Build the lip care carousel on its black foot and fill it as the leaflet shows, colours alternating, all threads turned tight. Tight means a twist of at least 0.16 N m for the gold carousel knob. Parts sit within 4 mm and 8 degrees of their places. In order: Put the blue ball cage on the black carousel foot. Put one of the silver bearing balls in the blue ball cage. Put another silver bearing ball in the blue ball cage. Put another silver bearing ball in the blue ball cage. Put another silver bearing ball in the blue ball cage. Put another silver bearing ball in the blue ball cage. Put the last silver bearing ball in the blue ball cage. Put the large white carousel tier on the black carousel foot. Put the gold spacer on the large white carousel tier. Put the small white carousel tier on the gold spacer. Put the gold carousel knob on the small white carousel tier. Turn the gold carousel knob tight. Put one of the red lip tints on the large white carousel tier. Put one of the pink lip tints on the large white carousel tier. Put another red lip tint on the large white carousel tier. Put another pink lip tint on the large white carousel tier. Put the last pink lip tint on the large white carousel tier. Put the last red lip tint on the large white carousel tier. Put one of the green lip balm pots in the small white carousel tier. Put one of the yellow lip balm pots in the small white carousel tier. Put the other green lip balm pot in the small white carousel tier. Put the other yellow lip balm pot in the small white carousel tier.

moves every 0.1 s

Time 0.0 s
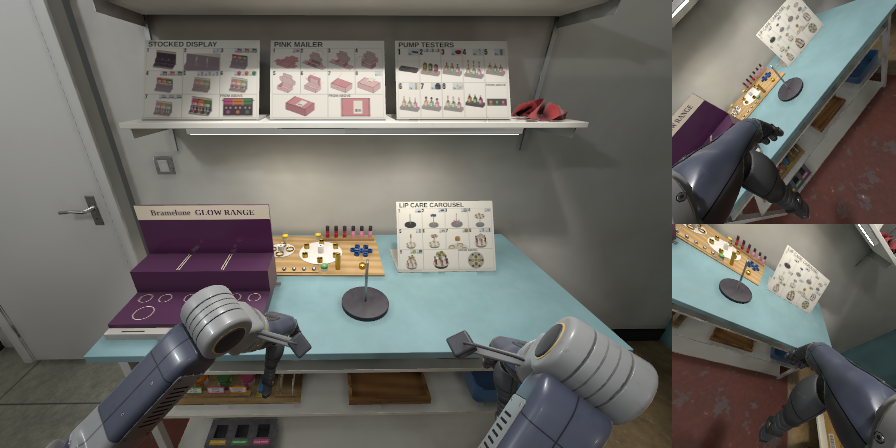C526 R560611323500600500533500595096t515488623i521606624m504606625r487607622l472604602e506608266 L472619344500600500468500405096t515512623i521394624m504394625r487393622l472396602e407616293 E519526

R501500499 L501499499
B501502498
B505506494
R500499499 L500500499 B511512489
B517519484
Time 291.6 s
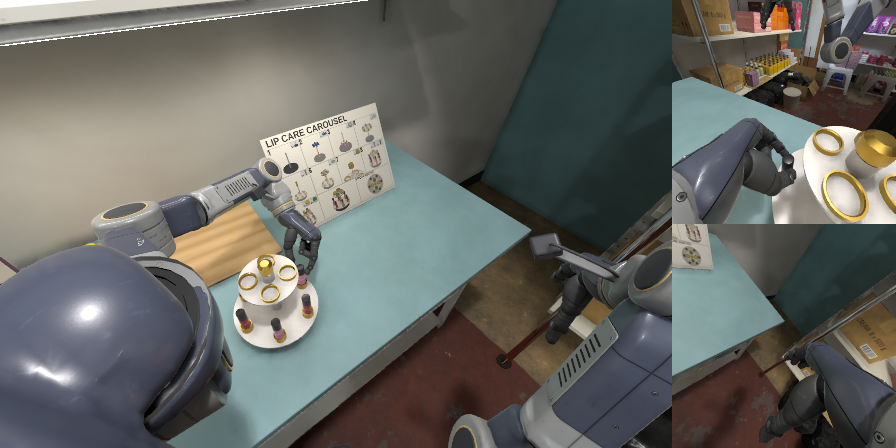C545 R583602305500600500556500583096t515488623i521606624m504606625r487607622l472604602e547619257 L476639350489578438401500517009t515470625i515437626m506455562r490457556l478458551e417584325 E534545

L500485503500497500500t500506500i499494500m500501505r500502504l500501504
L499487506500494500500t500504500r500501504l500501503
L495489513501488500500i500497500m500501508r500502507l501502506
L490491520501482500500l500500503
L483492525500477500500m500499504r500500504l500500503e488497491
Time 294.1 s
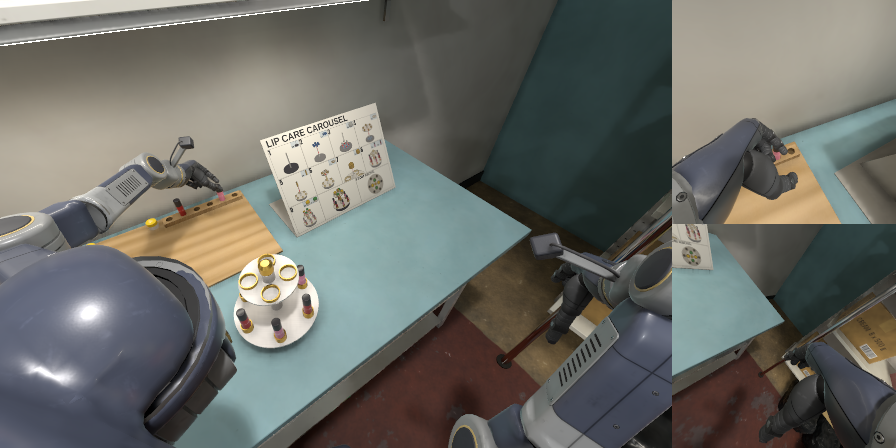C545 R584602305500600500556500583096t515488623i521606624m504606625r487607622l472604602e547618257 L408631420553580528548499412017t515476625i515430626m506457574r490459566l479461560e397571307 E534545

L475499523500476501500
L481499518500481501500
L486497513500486502500
L492498507500492501500
L497498502500496501500
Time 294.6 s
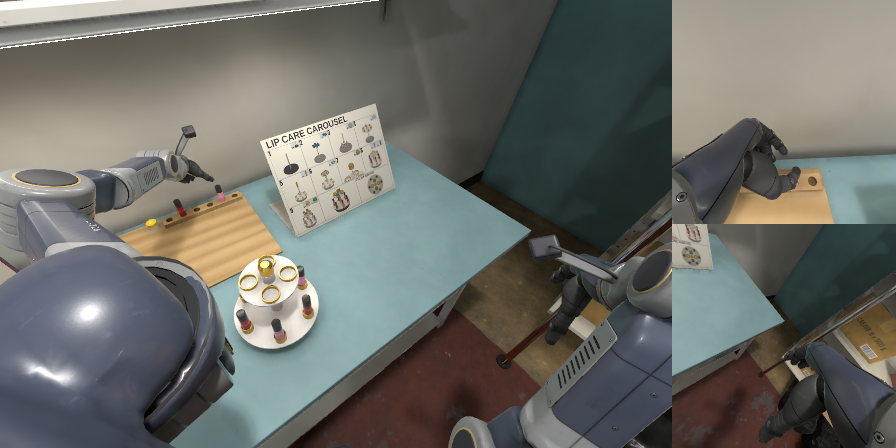C545 R583603305500600500556500583096t515488623i521606624m504606625r487607622l472604602e547619257 L397632431539581545576500435017t515476625i515430626m506457574r490459566l479461560e404563318 E534545

hold
hold
L501499499
hold
hold
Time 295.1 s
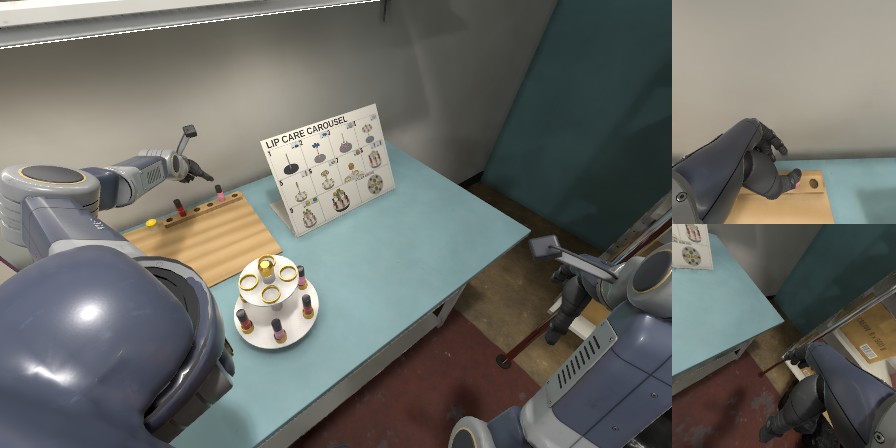C545 R583603305500600500556500583096t515488623i521606624m504606625r487607622l472604602e547619257 L396632432537581545577500436017t515476625i515430626m506457574r490459566l479461560e405563318 E534545

hold
hold
hold
hold
L501498497
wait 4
Le498510498
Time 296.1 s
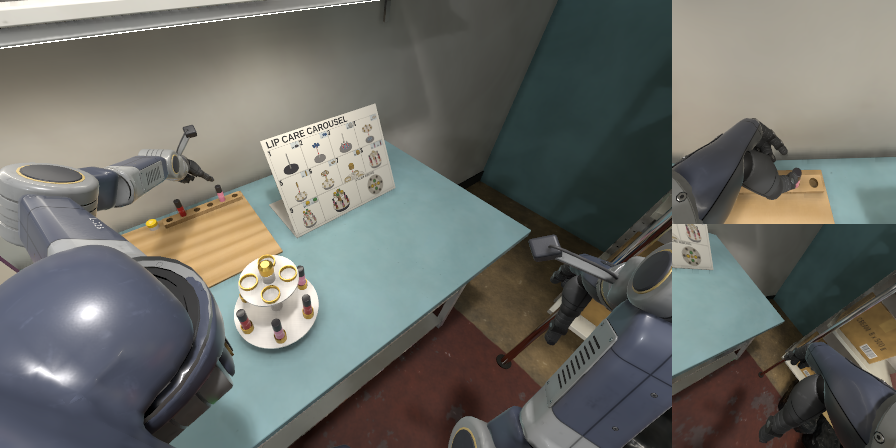C545 R583603305500600500556500583096t515488623i521606624m504606625r487607622l472604602e547619257 L396632432537581545577500436017t515476625i515430626m506457574r490459566l479461560e404562318 E534545

Le496517496
Le496520494
Le498519496
Le499521495
Le500522495
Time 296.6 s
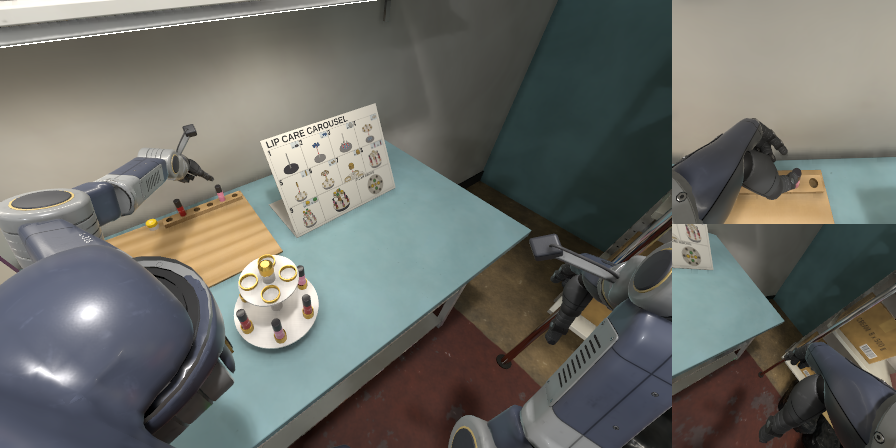C545 R583603305500600500556500583096t515488623i521606624m504606625r487607622l472604602e547619257 L396632432537581545577500436017t515476625i515430626m506457574r490459566l479461560e402571315 E534545

Le502524496
Le504523497
Le505521498
L501499499e507521499
Le509521500
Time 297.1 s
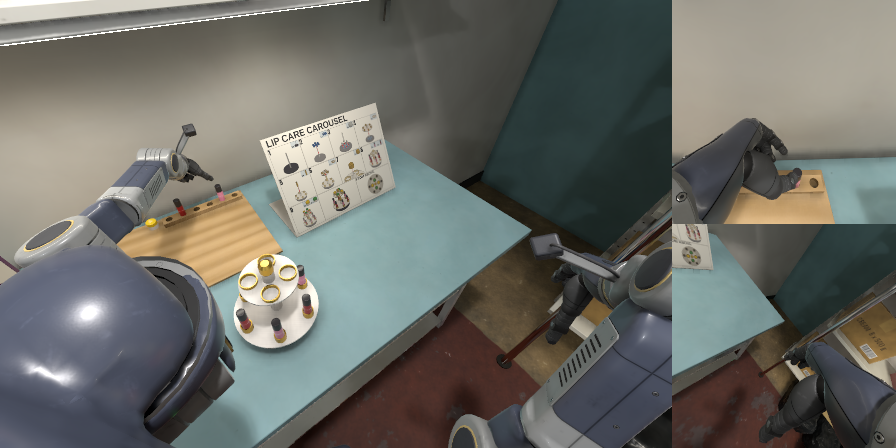C545 R583602305500600500556500583096t515488623i521606624m504606625r487607622l472604602e547619257 L396631432537581545577500436017t515476625i515430626m506457574r490459566l479461560e404583313 E534545

Le510520501
Le511519501
Le512519502
hold
L501499498
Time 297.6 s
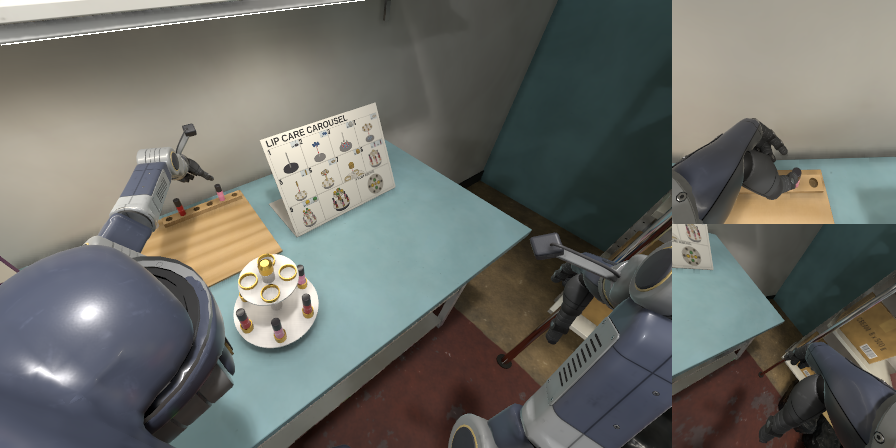C545 R583602305500600500556500583096t515488623i521606624m504606625r487607622l472604602e547618257 L396631432537581545577500436017t515476625i515430626m506457574r490459566l479461560e408592313 E534545

hold
L500499498
hold
hold
L503505501
L505513504
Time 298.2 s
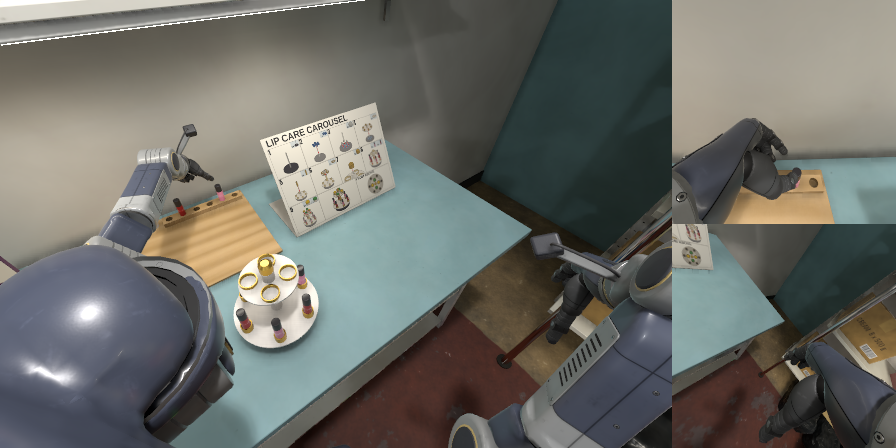C545 R583602305500600500556500583096t515488623i521606624m504606625r487607622l472604602e547618258 L396631432537581546577501436017t515476625i515430626m506457574r490459566l479461560e409592313 E534545

L508522507500500499500
L509529508
L506527505
L502519500
L501510498
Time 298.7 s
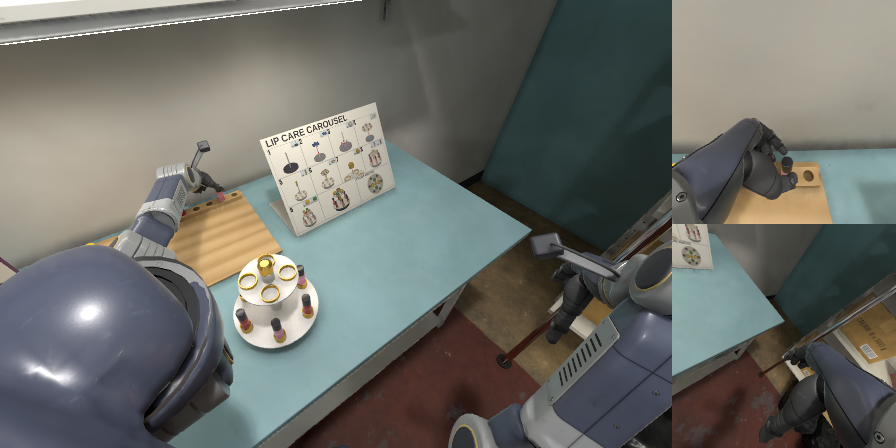C545 R583602305500600500556500583096t515488623i521606624m504606625r487607622l472604602e547618257 L399645435538581545577499436017t515476625i515430626m506457574r490459566l479461560e416595318 E534545

hold
hold
hold
Lt500497500i500505500
Lt500494500i500507500
Li500507500
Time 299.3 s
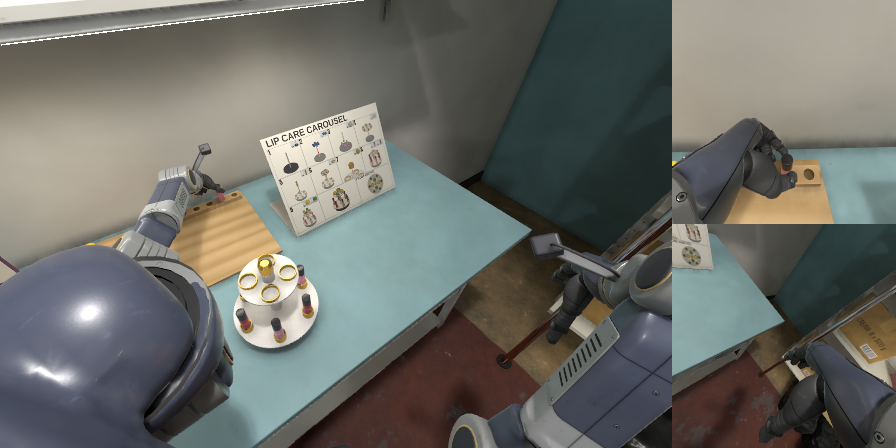C545 R583602305500600500556500583096t515488623i521606624m504606625r487607622l472604602e547618257 L400647435538581545577500436014t515474625i515433626m506457574r490459566l479461560e416595318 E534545

Lt500495500i501508500
Lt500495500i501508500
Lt500499500i500505499
Lt501494498i501506497r500500499l500500499
Lt501489497i502510496m500500497r500500497l501500498
